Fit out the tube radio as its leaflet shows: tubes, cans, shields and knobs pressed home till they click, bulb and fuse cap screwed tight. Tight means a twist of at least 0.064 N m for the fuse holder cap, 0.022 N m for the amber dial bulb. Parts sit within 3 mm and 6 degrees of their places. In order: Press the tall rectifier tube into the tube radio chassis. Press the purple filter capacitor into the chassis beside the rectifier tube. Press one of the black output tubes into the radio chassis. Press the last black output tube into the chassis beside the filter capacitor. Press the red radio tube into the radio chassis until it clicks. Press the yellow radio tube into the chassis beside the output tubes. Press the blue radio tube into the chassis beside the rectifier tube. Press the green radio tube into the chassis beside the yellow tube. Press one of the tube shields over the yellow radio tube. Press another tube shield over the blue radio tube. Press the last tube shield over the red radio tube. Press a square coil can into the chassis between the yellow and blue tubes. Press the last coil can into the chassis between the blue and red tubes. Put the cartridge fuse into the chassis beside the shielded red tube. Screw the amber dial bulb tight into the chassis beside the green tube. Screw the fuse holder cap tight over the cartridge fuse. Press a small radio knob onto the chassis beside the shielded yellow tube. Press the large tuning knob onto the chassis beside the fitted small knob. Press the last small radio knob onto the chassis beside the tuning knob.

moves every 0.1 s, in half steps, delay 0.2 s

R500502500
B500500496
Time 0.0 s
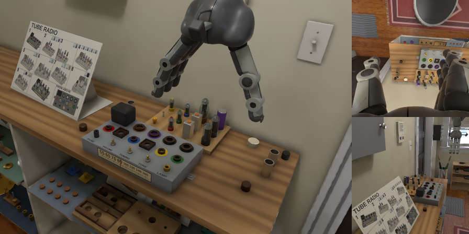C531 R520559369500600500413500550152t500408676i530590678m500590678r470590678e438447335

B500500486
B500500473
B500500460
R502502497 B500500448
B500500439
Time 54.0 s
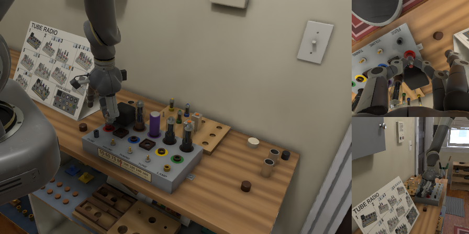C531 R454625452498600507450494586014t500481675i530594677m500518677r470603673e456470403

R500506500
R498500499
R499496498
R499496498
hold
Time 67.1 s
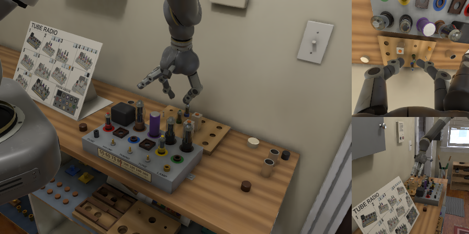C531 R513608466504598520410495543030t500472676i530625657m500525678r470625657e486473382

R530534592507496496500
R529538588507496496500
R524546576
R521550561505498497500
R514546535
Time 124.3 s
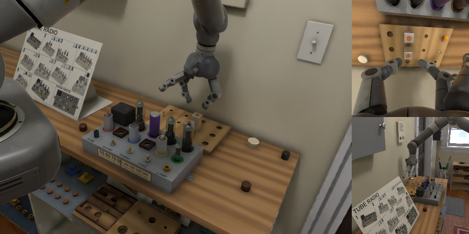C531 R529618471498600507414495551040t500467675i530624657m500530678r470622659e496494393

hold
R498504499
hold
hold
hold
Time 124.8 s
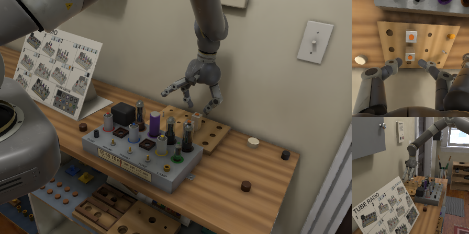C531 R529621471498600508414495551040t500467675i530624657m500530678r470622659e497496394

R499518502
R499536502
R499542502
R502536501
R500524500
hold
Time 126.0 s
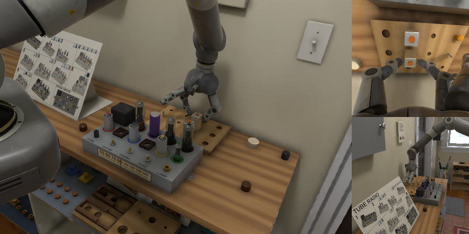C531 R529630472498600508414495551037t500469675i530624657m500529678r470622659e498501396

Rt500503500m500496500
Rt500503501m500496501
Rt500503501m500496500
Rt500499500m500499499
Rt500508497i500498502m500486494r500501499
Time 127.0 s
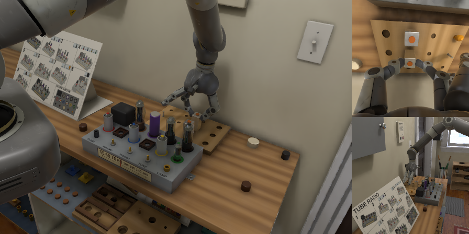C531 R529630472498600508414495551024t500474675i530618662m500521677r470617664e498501396

R494458498i500492505r500493504
R485440494i500492505r500496502
R475428485t500522491i500492505r500496503
R463426476i500492505r500493504
R451430465i500492504r500494504
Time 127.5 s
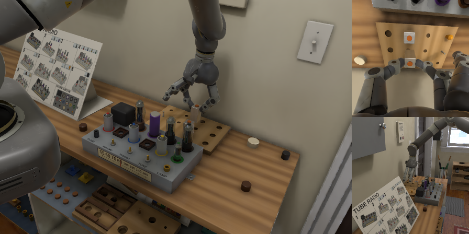C531 R526617470499600508414495551023t500474675i530607670m500521677r470607670e495491392

R441438456i500491504r500501499
R435448448i500493504
R432454443
R433460439498500501500
R433466433
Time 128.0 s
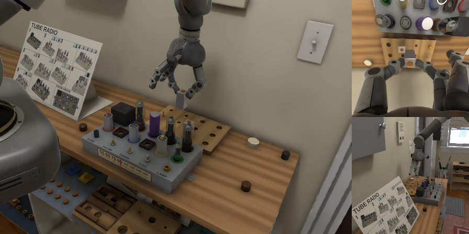C531 R510600458499600508414495551023t500475675i530596676m500521677r470602674e484470380

R436482428497500503500
R443500423
R453526428
R462552440
R469568459
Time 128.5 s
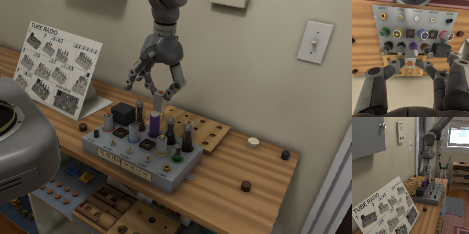C531 R493599436498600508414495551023t500475675i530595676m500521677r470603674e473457369

R477576476500502500500
R485568488
R491550496
R498530499
R500514500
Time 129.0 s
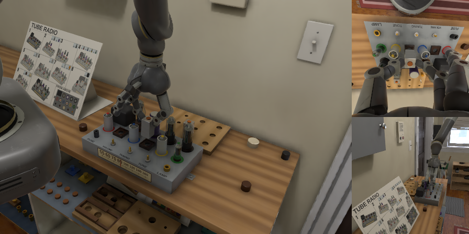C531 R488614431498600507415494552023t500475675i530595676m500521677r470603674e477463376

R500504500
hold
hold
hold
R500508500501500498500
R498512501499500496500
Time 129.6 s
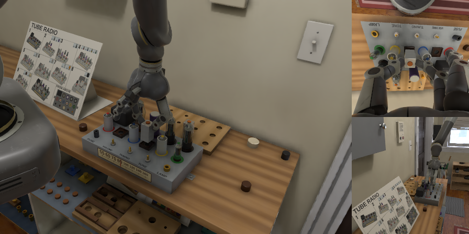C531 R488616431498600508415495552023t500475675i530595676m500521677r470603674e478464377

R498512501
R500510500501500498500
R502508499
R501508498
R498512501
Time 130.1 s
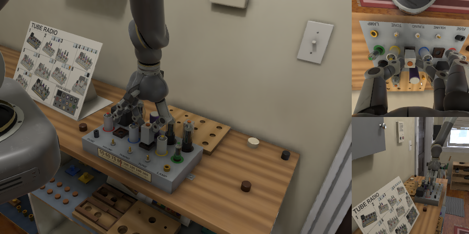C531 R488618431500600507415496552023t500475675i530595676m500521677r470603674e476464380

R498516501
R500512500
hold
hold
hold
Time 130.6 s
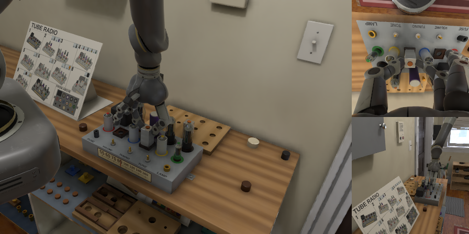C531 R488620432500600508414496552023t500475675i530595676m500521677r470603674e477466382

R500510500
R500516500
R501520498
R500524500
R498524499
R498522499
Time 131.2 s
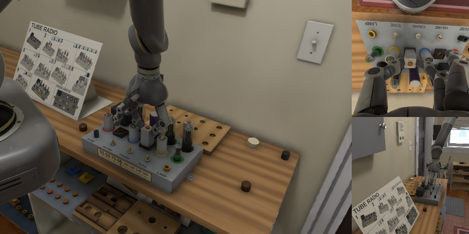C531 R488621432501600508414497552023t500476674i530595676m500522676r470603674e477466382

R498514499
R498506499
R498500499
R499496498
R499494498
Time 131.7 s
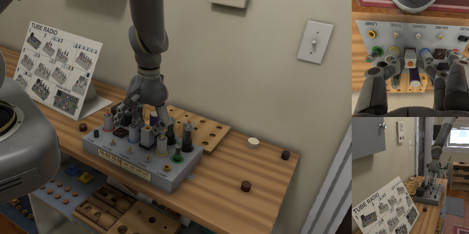C531 R488621432500600508414496552023t500475674i530595676m500522676r470603674e477466382

hold
hold
R500500500t500511497m500482494r500503498
R500502500t500501500m500499500r500501500
Rt500498500m500501500
Rm500502500
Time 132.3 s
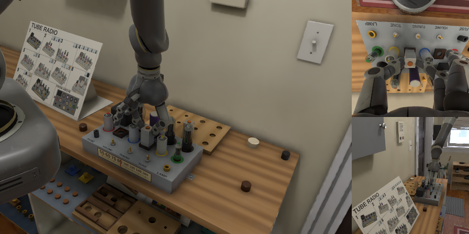C531 R488621432500600508414496552025t500474675i530595676m500522677r470602674e477466382

hold
R500500500i500502499m500501500
R500486500i500504498r500501500
R502470501
R512456509r500502499
R526450519498502501500t500499500i500512493m500501500r500509494
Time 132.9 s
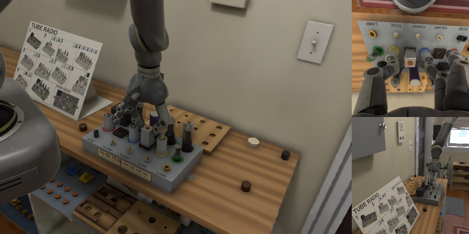C531 R489617432500600508414496552029t500473675i530598675m500525677r470605673e476463379

R548454539t500499501i500516490m500502501r500516489
R568464555497502503500t500498501i500516490r500512491
R579482562495504503500i500515489r500506495
R578502566495502503500i500511491m500501500r500505496
R576524565497500503500i500509493r500506495
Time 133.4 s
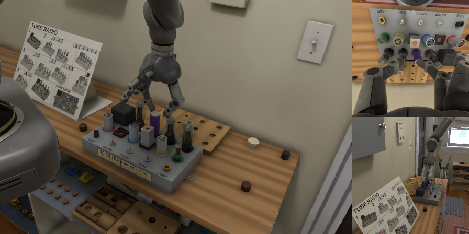C531 R501606441499600506415496553032t500471675i530614666m500526678r470614666e481465377

R571540560499498504500r500506495
R560552549499496502500r500505496
R545558534500494500500r500505496
R526552521
R511540507r500505496
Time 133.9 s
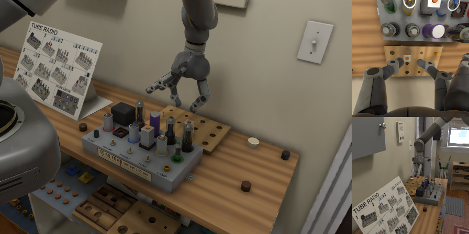C531 R519614457495600502415495552033t500471676i530625657m500527678r470616664e494484387

R502522501502500499500r500505495
R500510500
Rr500504496
hold
hold
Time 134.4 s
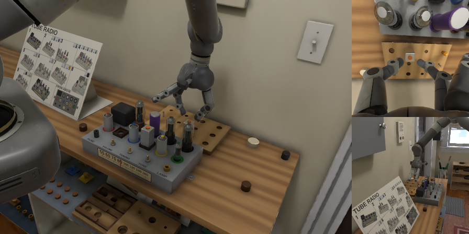C531 R522621459495600503414494551033t500471676i530625657m500527678r470620661e495488389

R500518500500498500500t500496500m500503500
R499536502
R499542502m500503500r500505496
R500538500
R501522498
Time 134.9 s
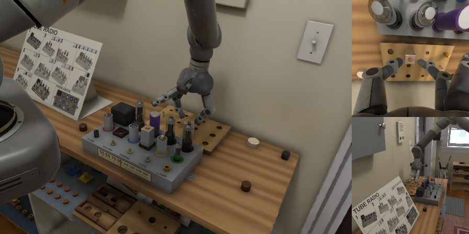C531 R522627459495600503414494550039t500468676i530625657m500530678r470621660e497492391

Rr500501499
R500502500
hold
Rt500504500m500495500
hold
Rt500505500m500495500
Rt500504500m500495500
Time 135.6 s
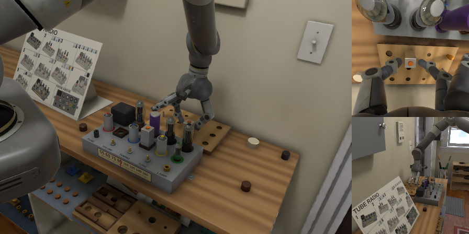C531 R522630459495600503414495550037t500468676i530625657m500529678r470625657e497494392

Rt500504500m500495500
Rt500504500m500495500
Rt500500501m500499499
Rt500508498i500498501m500486495r500497502
Rt500517493i500495505m500473488r500494505
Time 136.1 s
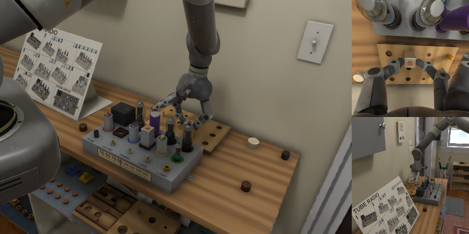C531 R522630459495600503414494550027t500473676i530625657m500524679r470625657e497494392

Rt500524490i500492507m500465483r500493506
R500500500i500492506r500492506
R500486500t500523491i500492506m500466484r500492506
R498468499i500492506r500492506
R489446495i500492505r500492505
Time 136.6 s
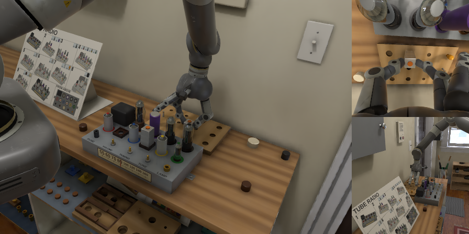C531 R522628459495600503414495550023t500475675i530614666m500521677r470614665e497493391

R477430492500502500500i500492505r500492505
R466420487i500493504r500492505
R455416482499504502500i500492504r500492505
R448418478i500492504r500492505
R441424474
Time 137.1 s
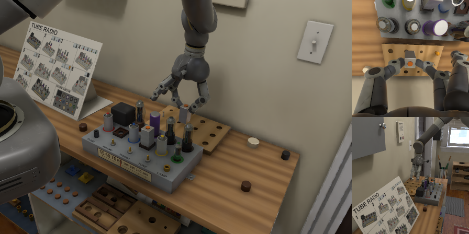C531 R515609456496600504415494552023t500475675i530604672m500521677r470604672e489477384

R432434468498500501500i500494503r500497501
R424446466
R416470464498500501500
R408492464r500497501
R406514471
